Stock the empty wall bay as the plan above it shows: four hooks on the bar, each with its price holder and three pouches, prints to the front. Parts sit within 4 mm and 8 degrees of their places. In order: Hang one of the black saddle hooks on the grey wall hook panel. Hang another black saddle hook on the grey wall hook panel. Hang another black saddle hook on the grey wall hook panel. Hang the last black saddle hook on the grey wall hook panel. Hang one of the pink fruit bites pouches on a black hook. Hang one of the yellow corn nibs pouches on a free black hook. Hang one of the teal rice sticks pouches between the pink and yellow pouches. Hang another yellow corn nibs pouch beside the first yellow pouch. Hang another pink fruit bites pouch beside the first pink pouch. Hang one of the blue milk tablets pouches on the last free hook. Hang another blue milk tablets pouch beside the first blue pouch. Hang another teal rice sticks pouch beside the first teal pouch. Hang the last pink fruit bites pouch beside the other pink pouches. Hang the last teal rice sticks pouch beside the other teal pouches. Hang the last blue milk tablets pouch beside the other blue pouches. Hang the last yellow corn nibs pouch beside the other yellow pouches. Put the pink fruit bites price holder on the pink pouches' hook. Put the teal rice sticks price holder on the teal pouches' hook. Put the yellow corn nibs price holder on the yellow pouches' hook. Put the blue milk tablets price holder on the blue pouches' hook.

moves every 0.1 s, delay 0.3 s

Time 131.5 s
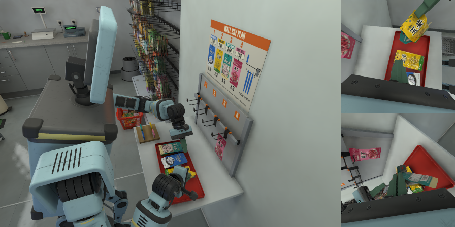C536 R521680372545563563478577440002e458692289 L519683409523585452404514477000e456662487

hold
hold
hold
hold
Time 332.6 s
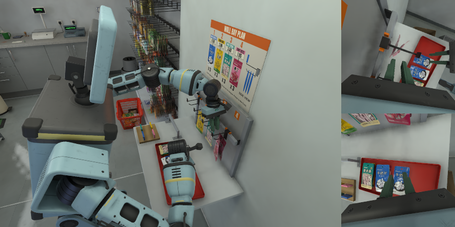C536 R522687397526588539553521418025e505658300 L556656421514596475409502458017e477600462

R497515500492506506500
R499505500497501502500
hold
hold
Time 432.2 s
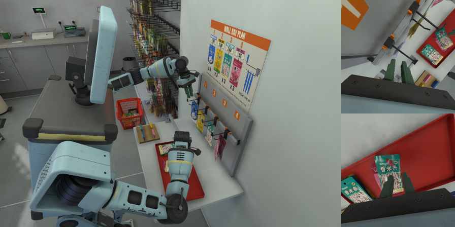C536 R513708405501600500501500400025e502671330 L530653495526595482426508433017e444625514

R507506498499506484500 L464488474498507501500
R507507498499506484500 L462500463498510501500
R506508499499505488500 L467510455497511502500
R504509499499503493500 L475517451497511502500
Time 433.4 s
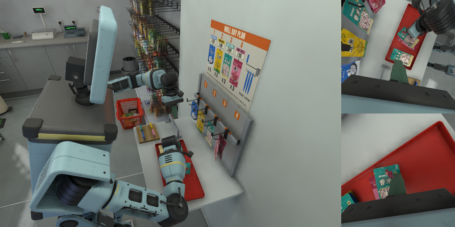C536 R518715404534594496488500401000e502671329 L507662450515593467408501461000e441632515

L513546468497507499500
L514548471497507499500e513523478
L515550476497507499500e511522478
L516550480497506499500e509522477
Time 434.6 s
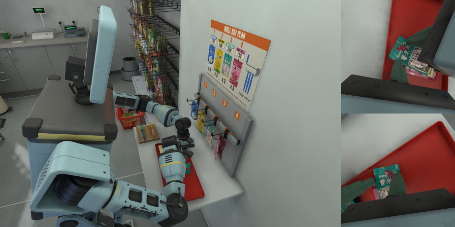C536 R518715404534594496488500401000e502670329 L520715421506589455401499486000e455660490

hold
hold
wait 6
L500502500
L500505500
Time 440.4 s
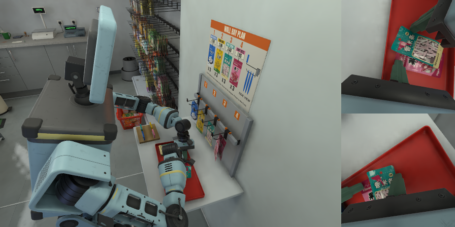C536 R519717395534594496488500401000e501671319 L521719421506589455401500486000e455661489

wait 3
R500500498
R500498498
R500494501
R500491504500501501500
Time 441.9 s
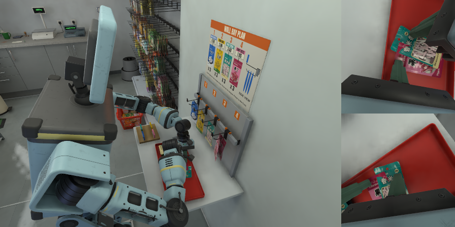C536 R518716400533594495487500401000e502670324 L521719420506589455401500486000e454661489

R500501500
hold
hold
hold
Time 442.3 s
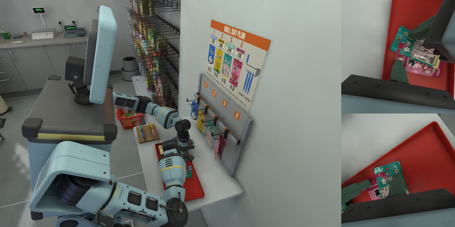C536 R519717400533594495487500401000e501671325 L521719420506589455401500486000e454661489

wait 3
R500503500
R500506500 L499504501
R500506500
R500506500
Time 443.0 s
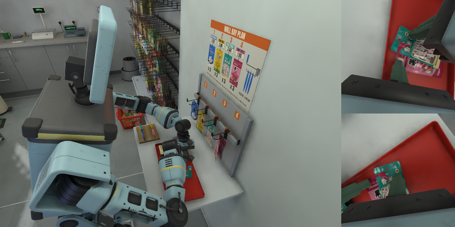C536 R518717400533594495487500401000e501671325 L521719421507589455401500486000e454661489

R500505499
hold
R500504498
R500504496
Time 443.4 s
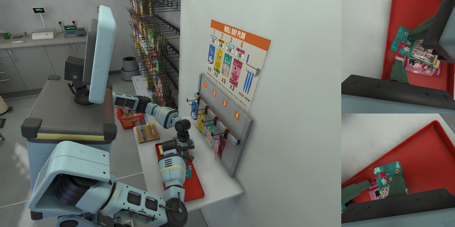C536 R519717400534594496487500401000e501671325 L521719421507589455401500486000e454661489

R500504493
R501504491 L500503501
R501504489
R501504488
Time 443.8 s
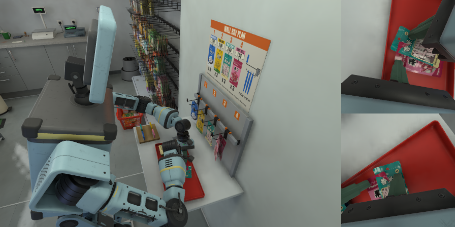C536 R519717400534594496487500401000e501671324 L521719421506589455401500486000e454661489

R502503488
R502504487
R502504487 L499504501
R502504487
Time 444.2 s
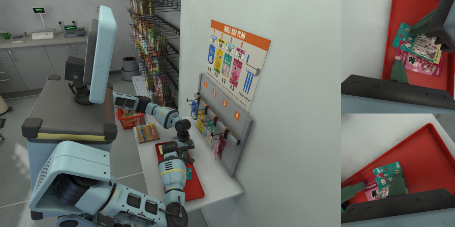C536 R519717396534594496488501401000e501671321 L521719421506589455401500486000e455661489

R502504487 L500504501
R502504487
R502504487
R502504488
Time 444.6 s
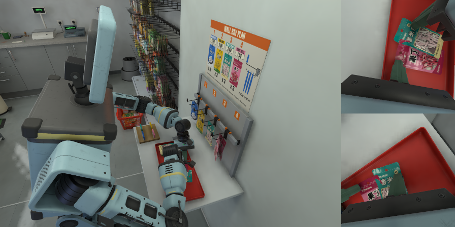C536 R519717392534594497488501401000e501671316 L521718421506589455401500486000e454661489

R502504490 L500503501
R501504492
R501504494
hold
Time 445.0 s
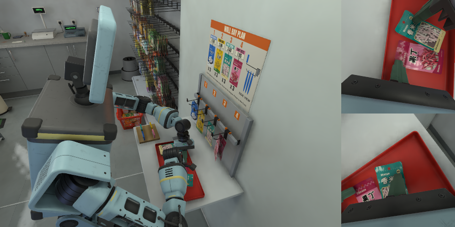C536 R520717387533594496487501401000e501670312 L521718421506589455401500486000e454661489

hold
hold
hold
hold
hold
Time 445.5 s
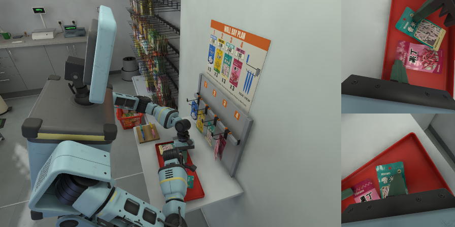C536 R520717386533594496487500401000e501670311 L521718421506589455401500486000e455661489

R501500498 L500499501
R501496499 L499493501
R500490500500500502500 L498481502
R497486500501500505527 L496471505501500500540
R494486499501501510500 L491463512503499500540
R491488499502503514500 L486459518504499501540
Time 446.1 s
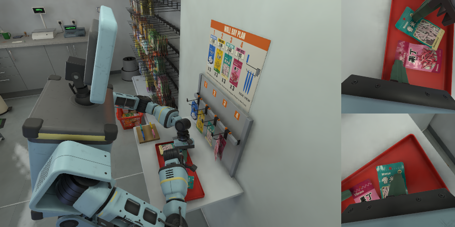C536 R520716386533594495487500401000e501670310 L520716421506589455401500486000e454661489

R490489499502503516500 L484456522504499501530e494475523
R490491498503503516500e504494497 L483455523505499501500
R493492498502502513500e506491496 L483454523505499502500
R495495499501502509500e505492497 L483454523505500502500
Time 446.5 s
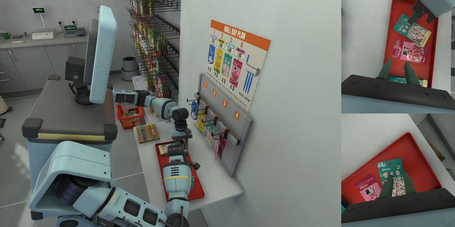C536 R517710385517598497485500401027e502668310 L516700427506591459401500485041e453655496

R498497500501501505500 L483453523505500501500
L482454524505499501500
L482454524505499502500
L484456522505499502500
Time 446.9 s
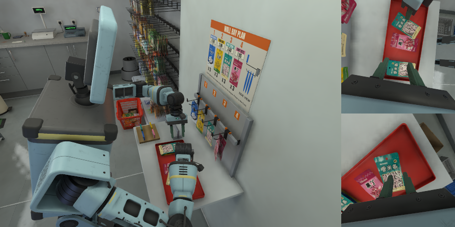C536 R515707385501600499482499402027e504665309 L510682436506594465401500484050e450643505

L487465517504500501500
L491476512502500501500
L496488506501500501500
L499497502
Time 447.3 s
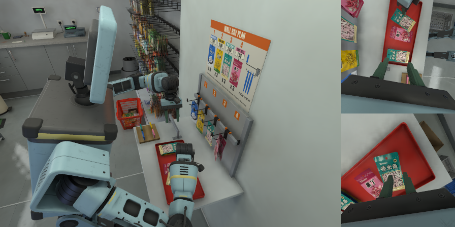C536 R515707384500600499482499402027e504665309 L502660447505596473402501482050e446633511

hold
hold
R499506500 L504494494501499494500
R499512500 L508488486501499487500
R499519499 L514484476502499477500
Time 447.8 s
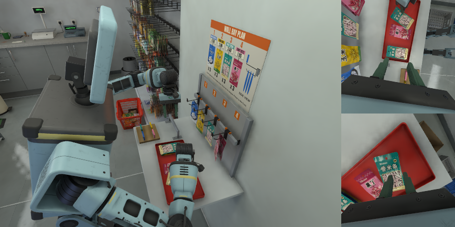C536 R515707384500600499482499402027e504665309 L500656449504597475402500482050e445629512

R500521499500501499500 L518484469503498470500
R500518499 L517489471502498473500e507498495
R500513500 L512495478501499480500
R500509501 L506498489500499489500
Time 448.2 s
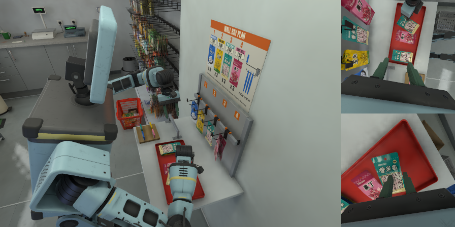C536 R514712384499600499482499402027e503666309 L504652443523595477404519481050e446628512

R500505501501500500487 L502500496500500496500
hold
R500502499 L500501500
hold
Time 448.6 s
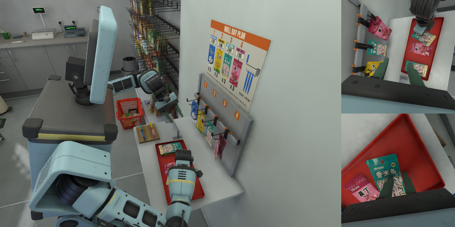C536 R514718384500600499481499402027e502668308 L509649434551584480414547480050e449628510

R500502499499500500493
hold
hold
hold
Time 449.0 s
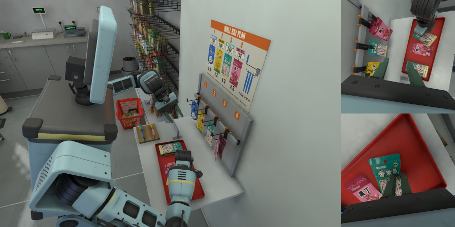C536 R514718385500600500481501402015e501669308 L509649434552583480415548480050e449628510

R500502499500500500495
hold
hold
R499502499
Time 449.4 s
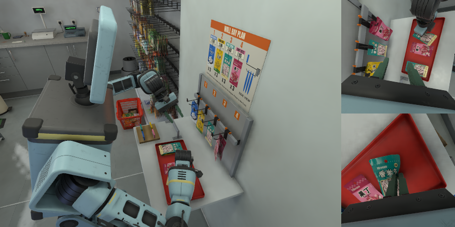C536 R514718385500600500481500402006e501668308 L509649434551583480415548480050e449628510

hold
hold
hold
hold
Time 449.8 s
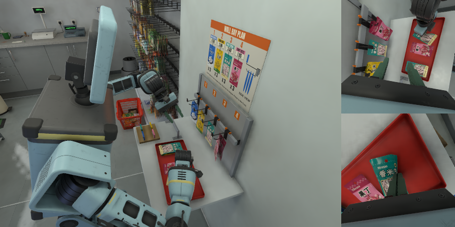C536 R514718385501600500481500402002e501668308 L509649434551583480415548480050e449628510

R499495499
R499487500
R500477501501499499500 L500499500
R501469502503498497500
R502468503508495492500
R503471505513491486500
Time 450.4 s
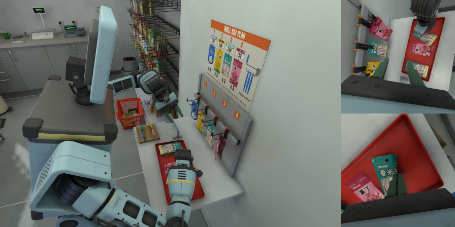C536 R514716384501600500481500402002e502668308 L509649434551583480415548480050e449628510

R504474508517488481500
R504475511518487477500
R504476514518487475500
R503476516517486474500
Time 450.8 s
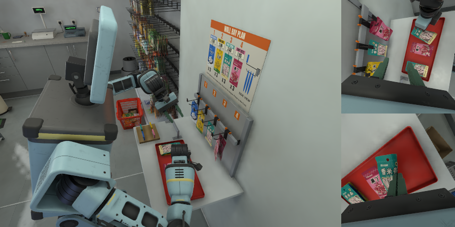C536 R515704385509599509487510401001e503664303 L509648434551583480415548480050e449628510

R502481513512489480500
R500491506506495490500
hold
hold
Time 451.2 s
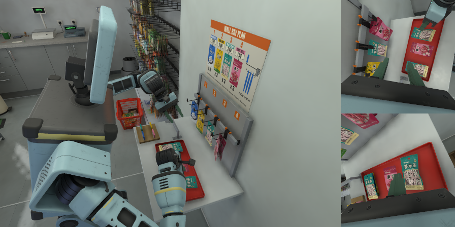C536 R516693391536585538514535408000e500663293 L509648434551583480415548480050e449628510

R501503498498500503527
R501507496495501506500
R503511493491501509500
R503515491488502512500
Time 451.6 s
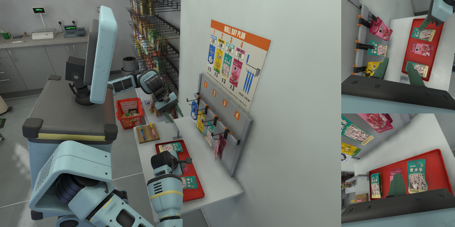C536 R516689393545576548526540412000e499663291 L509649434551583480415548480050e449628510

R504516490486502514500
R503517490486502514500
R504516489486502514500
R503516489486502514500
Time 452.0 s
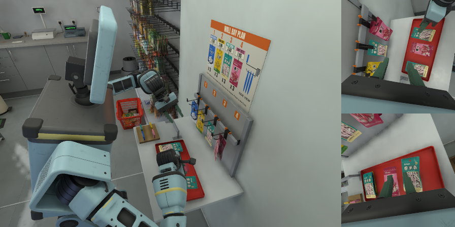C536 R518694390535586537520532407027e501661294 L509648434551583480415548480050e449628510

R503515489486502514500
R503515490487502514500
R503511492490501511500
R501508494493501507500
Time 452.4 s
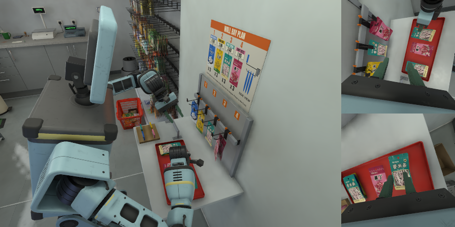C536 R519701386517597517512515402027e505660300 L509648434551583480415548480050e449628510

R500504497
R500501499499500501500
hold
hold
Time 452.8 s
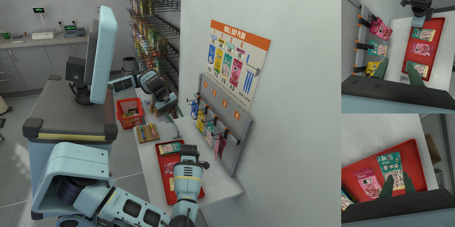C536 R520706382501600501509501400027e507660305 L509649434551583480415548480050e449628510

R500506500500500500503 L500498500
R500513500 L500497500
R500519500 L500499500
R500522500 L500503500
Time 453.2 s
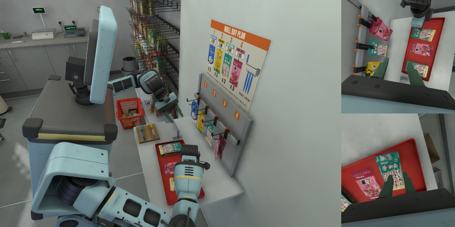C536 R520706382500600500509500400027e507660306 L509648434551583480415548480050e449628510

R499520500
R499515501
R500509501
R500505500
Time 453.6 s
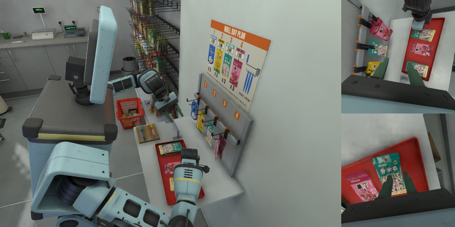C536 R520714382500600500509500400030e505662306 L509648434551583480415548480050e449628510

hold
hold
R500501500500500500484
hold
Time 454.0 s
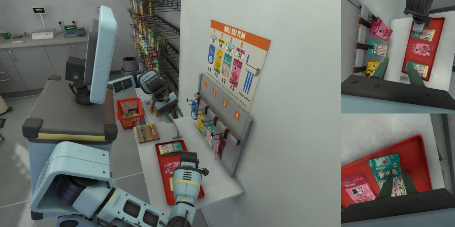C536 R520718382500600500509500400030e504664306 L509649434551583480415548480050e449628510

hold
hold
R500501499499500500493
hold
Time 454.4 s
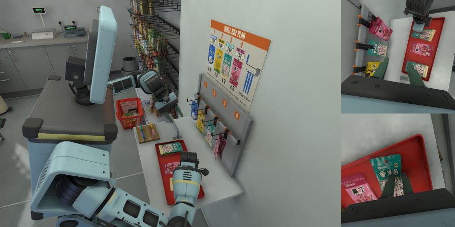C536 R520718382500600501509501400014e504664306 L509649434551583480415548480050e449628510

hold
hold
R500501500500500500495
hold
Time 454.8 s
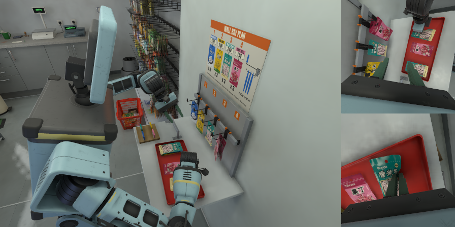C536 R520718382500600500509500400006e504664306 L509649434551583480415548480050e449628510

hold
L500500500
hold
hold
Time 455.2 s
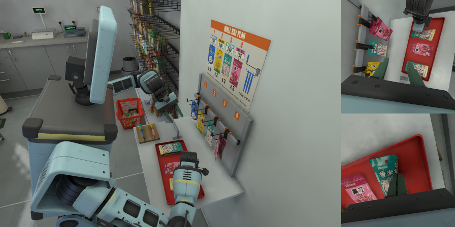C536 R520718382500600500509500400002e504664306 L509649434551583480415548480050e449628510

hold
hold
hold
hold
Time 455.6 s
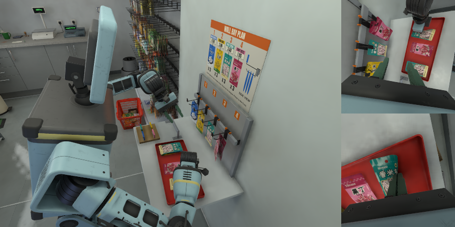C536 R520718382500600500509500400002e504664306 L509649434551583480415548480050e449628510

R500495499
R500487500
R500477500501500499500
R500470501502499497500
R502469503507496492500
R503471506513494487500
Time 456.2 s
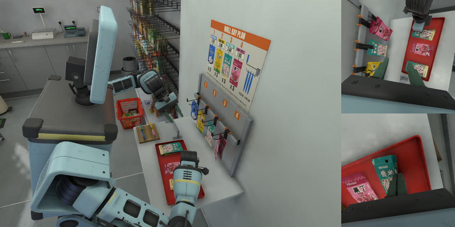C536 R520716382500600500509500400002e505663306 L509649434551583480415548480050e449628510

R503473508517492483500
R503475511519490479500
R502475514519490477500
R500475517519490476500
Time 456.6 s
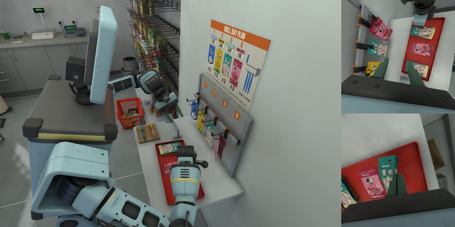C536 R521703383511599511515509401002e505659301 L509649434551583480415548480050e449628510

R499475519518490475500
R498475521517491474500
R497474524516492473500
R496474527515493472500
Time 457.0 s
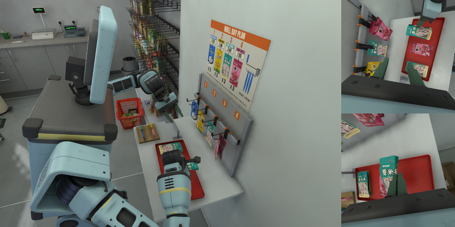C536 R521693388535586537532526409002e501659290 L509649434551583480415548480050e449628510

R494474530514494472500
R492475533514494471500
R490475536513496471500
R489477537511497473500
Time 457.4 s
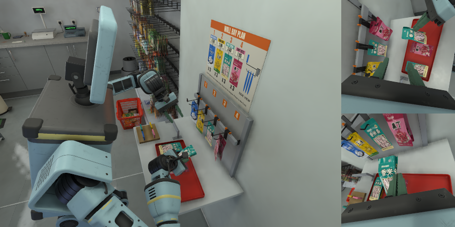C536 R520680399558551563557530423002e496665288 L509649434551583480415548480050e449628510

R491482530508498479500
R493488521505499486500
R497494510503500493500
R499498503
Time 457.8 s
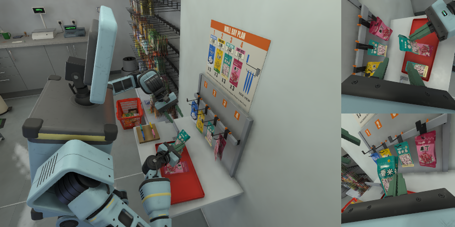C536 R516669414567512573571517432002e491676298 L509649434551583480415548480050e449628510

hold
R500500500
hold
hold
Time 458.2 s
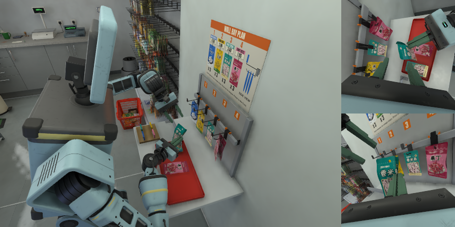C536 R514666420567499574574511433002e489680303 L509649434551583480415548480050e449628510

hold
hold
hold
hold
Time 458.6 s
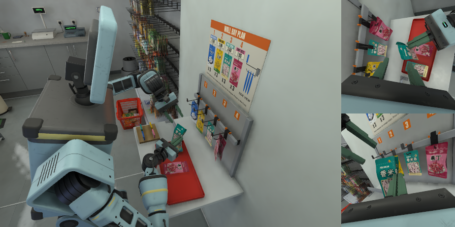C536 R514666420567499574574511433002e489680303 L509649434551583480415548480050e449628510

hold
Le497488504
Le495476506
Le493471507
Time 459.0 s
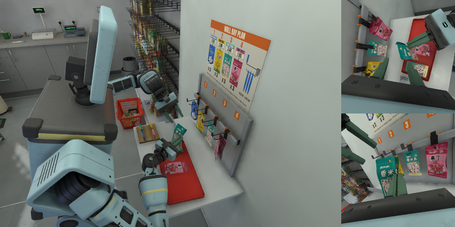C536 R514666420567499574574511433002e489680303 L509649434551583480415548480050e449628510

Le493471505
Le493471504
Le494472502
Le494472501
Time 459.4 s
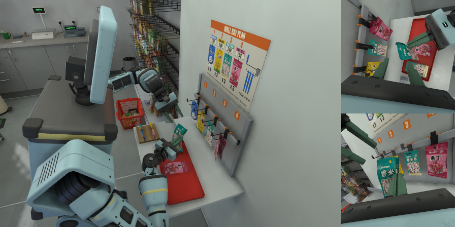C536 R514666420567499574574511433001e489680303 L509649434551583480415548480050e447620512

Le493471500
Le494473498
Le493471497
L500501501e494472495
